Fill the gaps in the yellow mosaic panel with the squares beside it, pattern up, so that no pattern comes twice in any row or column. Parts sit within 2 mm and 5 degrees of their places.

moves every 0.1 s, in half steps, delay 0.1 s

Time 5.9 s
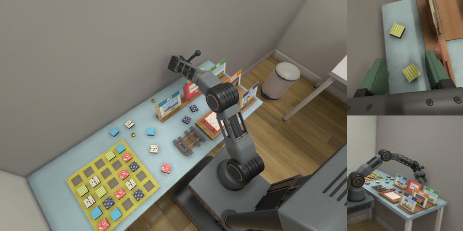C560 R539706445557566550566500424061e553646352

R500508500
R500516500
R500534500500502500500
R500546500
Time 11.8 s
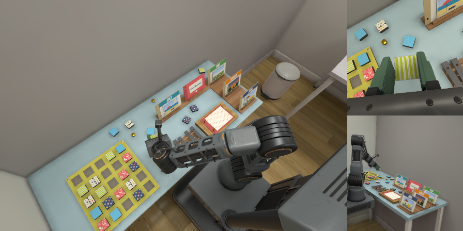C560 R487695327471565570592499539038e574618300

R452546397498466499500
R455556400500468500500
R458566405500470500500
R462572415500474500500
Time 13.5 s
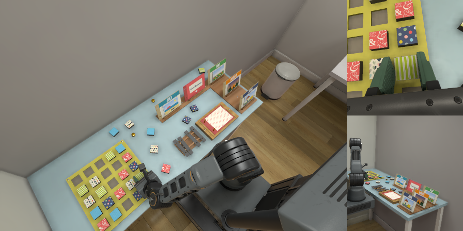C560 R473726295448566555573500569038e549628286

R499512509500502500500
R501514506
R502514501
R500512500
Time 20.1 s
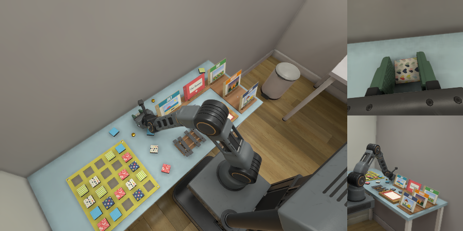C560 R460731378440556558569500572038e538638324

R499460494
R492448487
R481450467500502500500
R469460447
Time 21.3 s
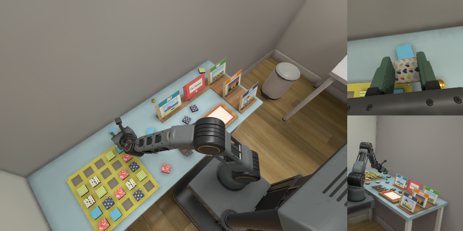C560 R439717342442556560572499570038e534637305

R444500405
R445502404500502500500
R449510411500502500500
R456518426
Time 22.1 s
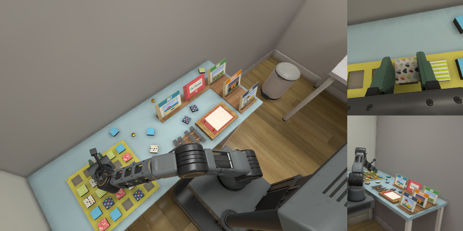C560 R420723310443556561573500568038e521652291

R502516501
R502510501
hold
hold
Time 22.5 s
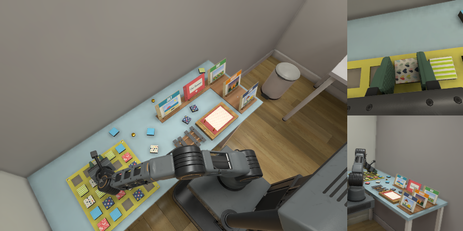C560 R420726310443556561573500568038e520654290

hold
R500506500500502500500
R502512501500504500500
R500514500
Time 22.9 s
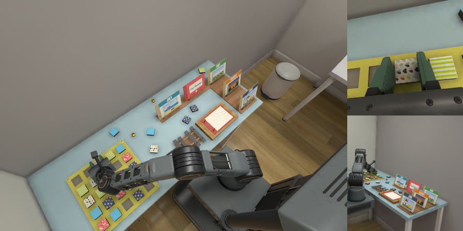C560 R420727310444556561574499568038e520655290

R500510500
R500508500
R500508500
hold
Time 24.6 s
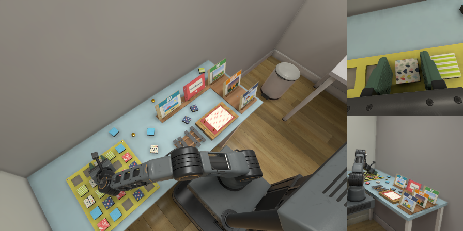C560 R420729310445556562574499567048e519656290

R506458523500498500500
R510462546500494500500
R514472568500490500500
R516484589498488499500
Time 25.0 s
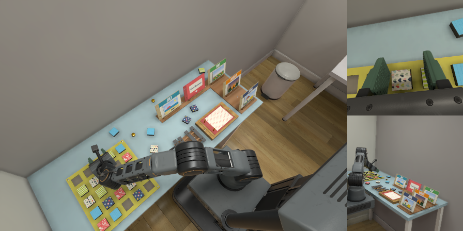C560 R421721317443556560572499569056e522651293

R520494601500486500500
R521502607500486500500
R520510604500486500500
R519514596500486500500
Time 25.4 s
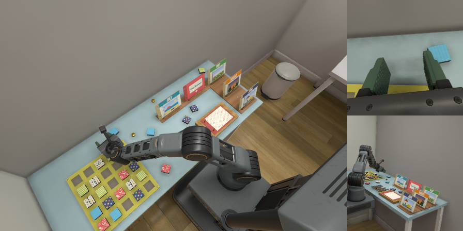C560 R425720337437556554565500576056e526645303

R517518580500488500500
R512516557500492500500
R507516532
R503512514
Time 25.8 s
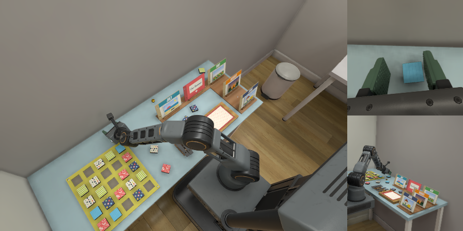C560 R429724352433556549559500581056e528644312

hold
hold
R500500500
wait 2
R503510499
R506520499500504500500
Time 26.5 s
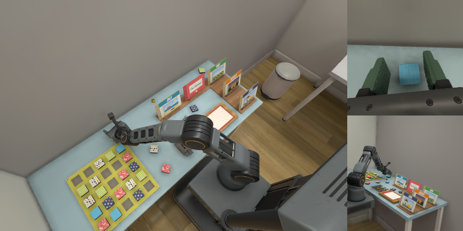C560 R429725353433556549559500580056e527645313

R506526499
R503522499500502500477
R502516501
hold
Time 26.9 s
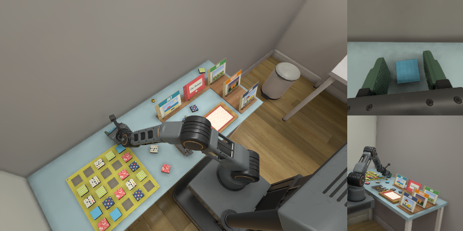C560 R430730353434556550561500579056e526647313

R500502500
hold
hold
hold
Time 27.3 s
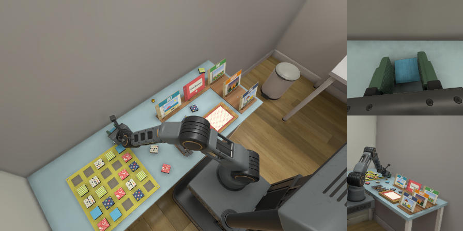C560 R430731353434556551561500579039e525647314

hold
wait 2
R500488500
R500476500
R502460494
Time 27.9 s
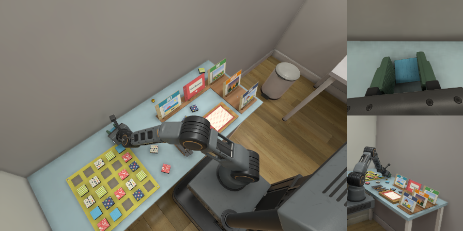C560 R430729353434556551561500579038e526647314

R504454483
R510456461500504500500
R517466437500508500500
R522480413500510500500
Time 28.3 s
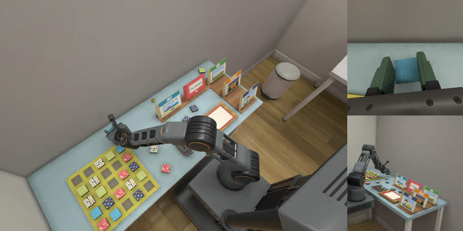C560 R431721349435556551562500579038e529642311

R526492399500512500500
R529500391500514500500
R529502391500514500500
R525506398500512500500
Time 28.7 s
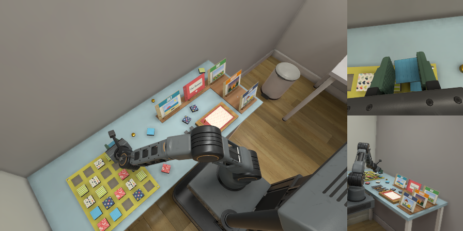C560 R436719329439556556568500573038e533638300

R522514413498510499500
R516522438498506499500
R509526462500504500500
R504526483
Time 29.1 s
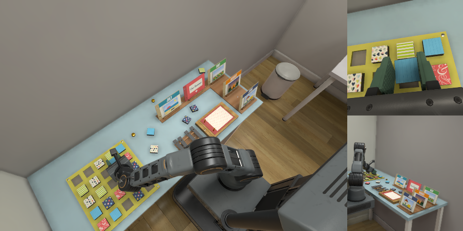C560 R441722310444556561573500568038e533639291

R501522496
R500514500
R500510500
hold
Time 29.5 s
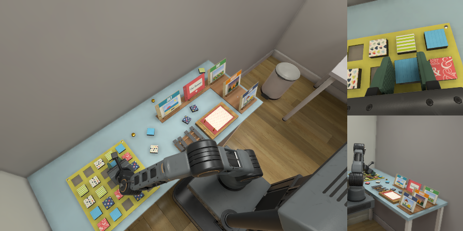C560 R441726309444556561574500568038e531641290

hold
hold
R502506501498502499500
R502512501
R502514501500502500500
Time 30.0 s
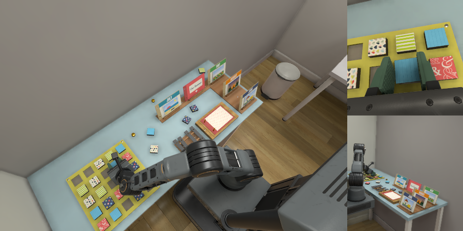C560 R441726309444556561574500568038e530641290

R500510500
R500508500
R500508500
hold
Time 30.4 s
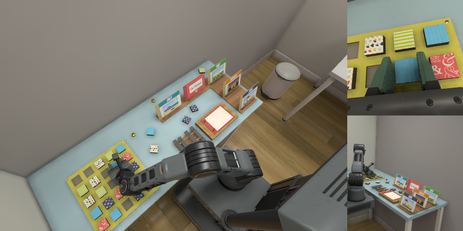C560 R441729309445556562575500567038e529643289

hold
hold
R500500500500500500510
hold
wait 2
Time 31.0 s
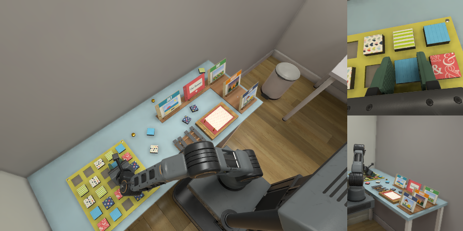C560 R441730309445556562575500567041e529643289

hold
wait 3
R500490500
R502476501500500500508
R508454510500502500500
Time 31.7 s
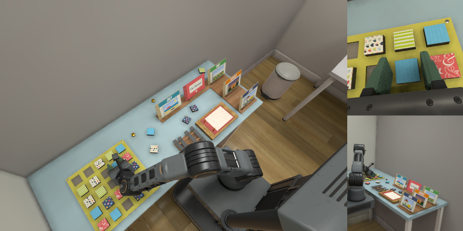C560 R441728309445556562575500567048e529643289

R516434523498506499500
R529422542498512499500
R539418559498514499500
R550424571498518499500
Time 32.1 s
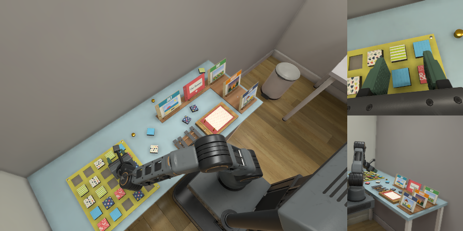C560 R445715315449557564578500563056e536636292

R555430579498520499500
R557442583498520499500
R559450587498522499500
R563464592497522498500
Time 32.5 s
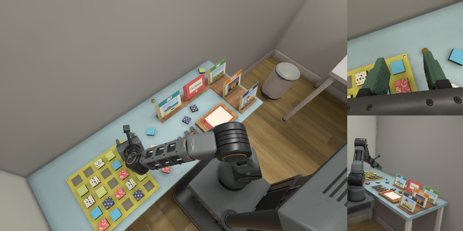C560 R457701331458558569586500552056e548627298

R566476594497524498500
R568488596498524499500
R568496596499524497500
R568500596498524499500
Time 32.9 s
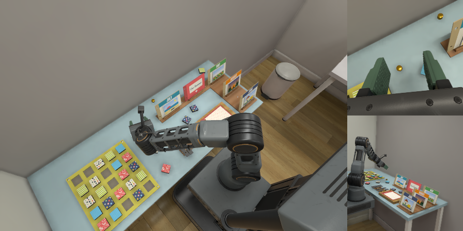C560 R471697351470560574593500537056e557623303

R568500596497524498500
R568500596497524498500
R568500596498524499500
R568500596497524501500
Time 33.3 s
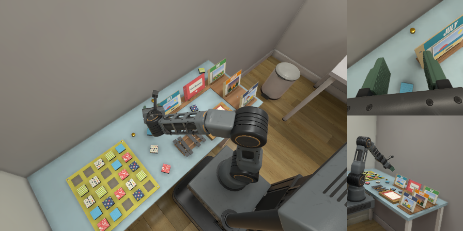C560 R483697368483562576597500523056e561622308

R568500596497524501500
R568500596498524499500
R568500596498524499500
R568500596497524501500
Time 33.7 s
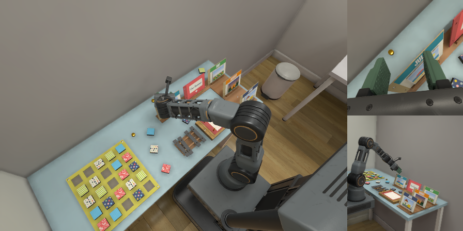C560 R499697391497564577600500503056e563622313

R568500596497524501500
R567500593498524499500
R567500593497524501500
R566500594497524501500
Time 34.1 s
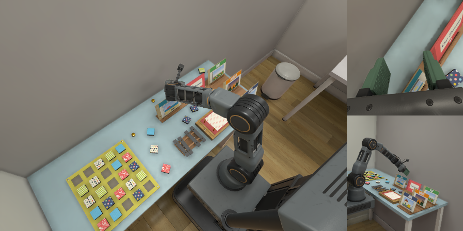C560 R513697410510565575599500486056e563624320

R568500596497524501500
R567500593497524501500
R567500593497522501500
R567502593498522499500
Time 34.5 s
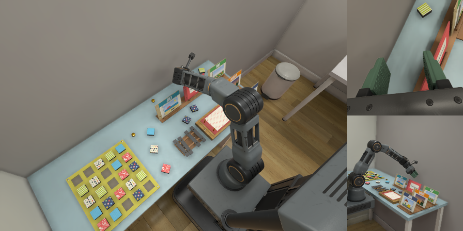C560 R527697430522568570595500469056e562628331

R567504593498524499500
R565510592499524502500
R565516592499522502500
R565522592499522502500
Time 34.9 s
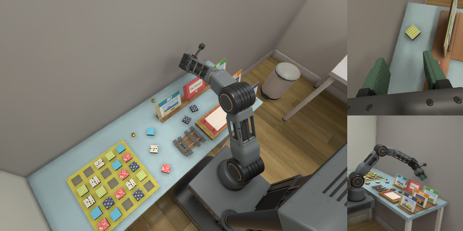C560 R540698446532569565590500456056e562635344

R564526590497522501500
R558526584497522501500
R551522574499518502500
R537516555500514500500
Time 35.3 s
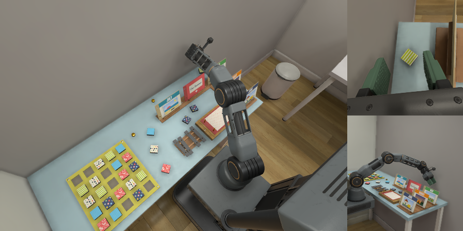C560 R555704467542571557580500441056e562649359

R524510536500508500500
R510504517
hold
hold
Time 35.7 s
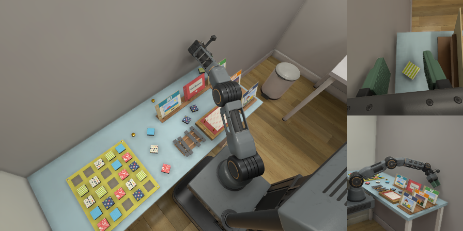C560 R560705473545571554577500437056e563659366

hold
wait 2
R501508498500502500500
R502518497
R505534493500502500500
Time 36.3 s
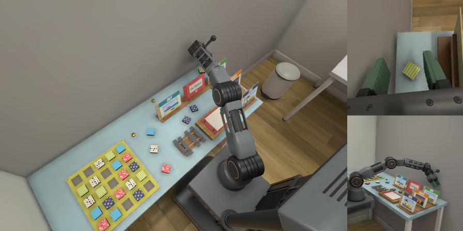C560 R559706473545571554577500436056e563659366

R505546493
R505558496
R501562498
R500556500
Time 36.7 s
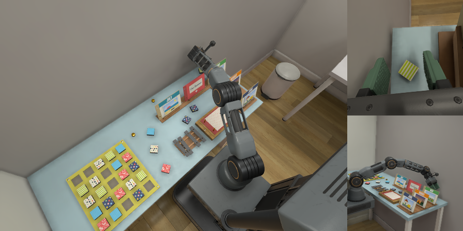C560 R560713472546571554577500436056e563660367

R500544500
R500528500
R500518500
hold
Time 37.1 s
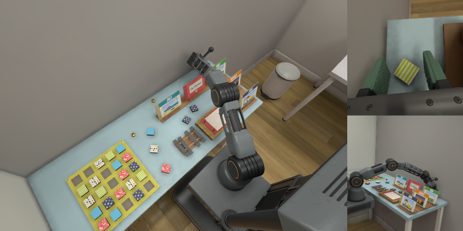C560 R560724472546571554576500436056e563663368

hold
hold
hold
R500500500
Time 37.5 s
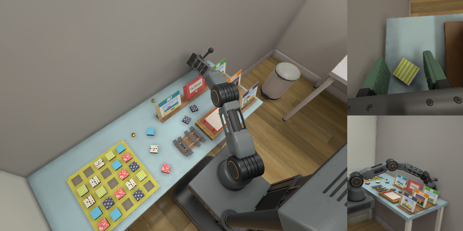C560 R560725472546571554577500436056e563664368

R500504500
R501512498502502501500
R503516499500502500515
R502516501
R500510500500500500500
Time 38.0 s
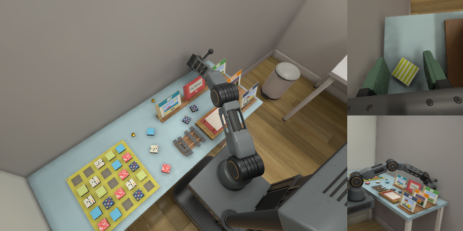C560 R560727472546571554576500435056e562665369

hold
R500504500
R499512502
R500516500
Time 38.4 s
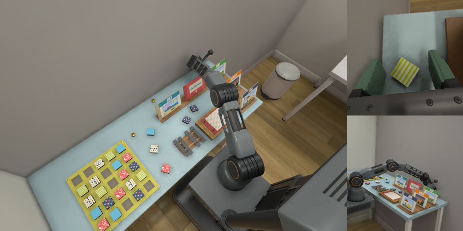C560 R561729472546571554576500435071e562665369

R500512500
R500508500500500500478
hold
R500502500
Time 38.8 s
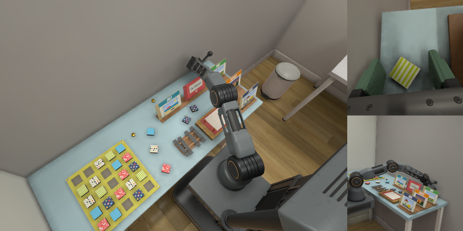C560 R561731472546571554576500435071e562667370

hold
hold
hold
hold
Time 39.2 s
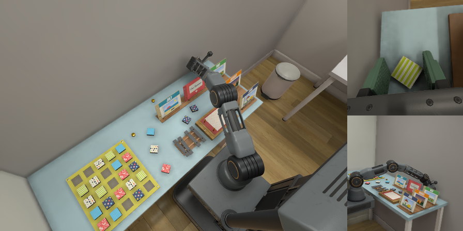C560 R561732472546571554576500435054e562667370

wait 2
R500490500
R500476500
R500452500500498500500
R499434497500496500500
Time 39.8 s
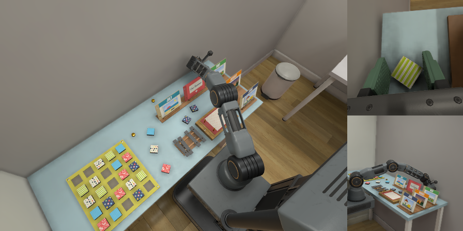C560 R561730472546571554576500435053e562666369

R495416489500490500500
R487408476500482500500
R476408457500476500500
R467416436500472500500
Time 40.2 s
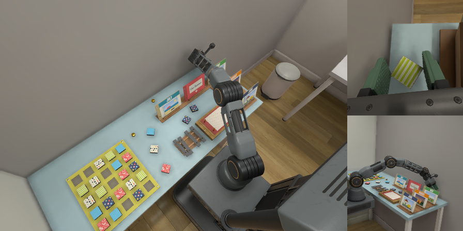C560 R559714470542571557581500441053e564655364

R458430420500472500500
R455446410500472500500
R450464404498472499500
R450478400497472501500
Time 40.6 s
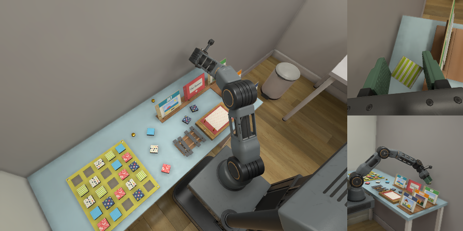C560 R551699454529570565591501458053e566636347

R448490396497470501500
R448498396500470500500
R446502395500470500500
R445502396498470499500
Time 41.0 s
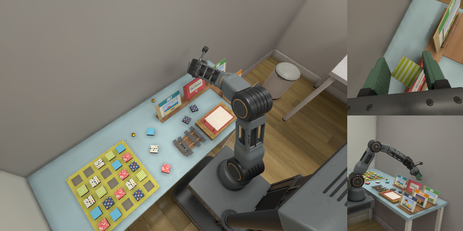C560 R541695433515570569598500478053e569625330

R445502394497468501500
R445502394499468502500
R446502395499470502500
R446502395498470499500
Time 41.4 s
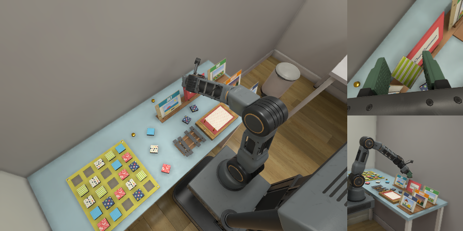C560 R529695411499570571600500500053e574620316

R445502394498470499500
R445502394500468500500
R445502394499468502500
R445502394497468501500
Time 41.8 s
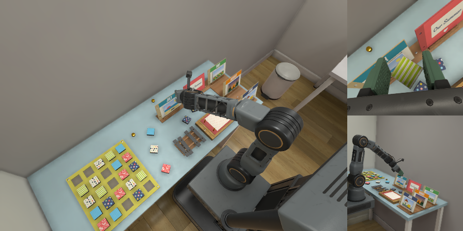C560 R518695389484570569598500522053e581618305

R443502392497470501500
R443502392500470500500
R446502392500468500500
R446500392500468500500
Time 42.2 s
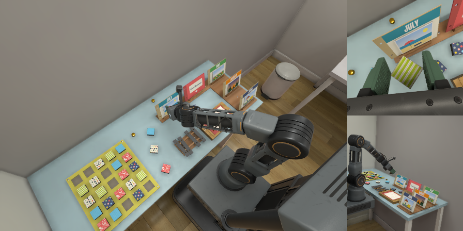C560 R507696367470571564590500543053e587618300

R444500391497468501500
R444500391497468501500
R444502391497468501500
R444502391500470500500
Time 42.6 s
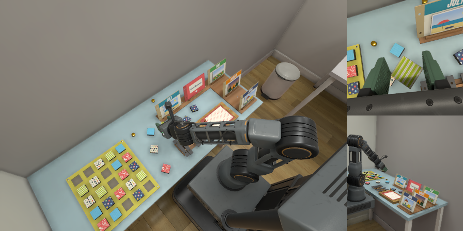C560 R498695347458571557580500560053e590618299

R444502391500470500500
R445500389500468500500
R444500388497468501500
R444500388497468501500
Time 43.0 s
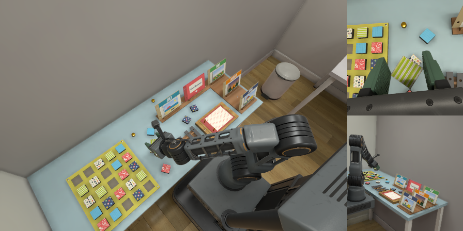C560 R486696322445571545563500578053e586618300

R445504389500468500500
R445512389500468500500
R446524392499470502500
R448534393499470502500
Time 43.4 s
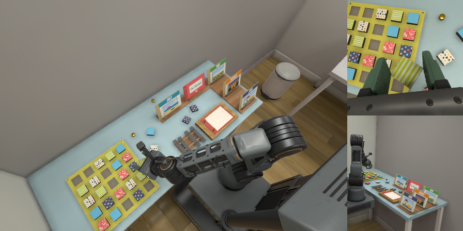C560 R475697300437571532544500590053e578618299

R451546395498470499500
R452556401498472499500
R455564408500474500500
R460570417499476502500
